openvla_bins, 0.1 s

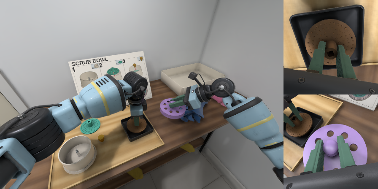R 145 40 567, -72 31 62, 39 -56 73, 24. L -25 124 571, -1 80 60, -11 -60 79, 21. Base. Camera 1302, 0 -80 -60

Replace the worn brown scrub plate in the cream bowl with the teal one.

128 128 128 128 128 128 2 128 131 131 128 128 128 0 128 128 128
